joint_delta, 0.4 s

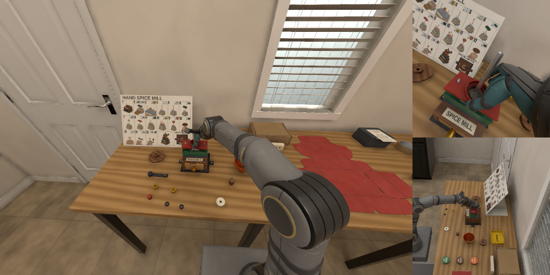R joints -18 10 8 95 2 32 30, 518 248 144, 0 38 -92, 100 2 1, 33, tips 13 7 105, 13 67 105, 6 38 53. Torso joints 447. Base. Camera 25 165 571, 78 5 -63, 6 -100 0

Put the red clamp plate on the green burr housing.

R501504500510501486499485t501514499i501487498m500500500 B500500500
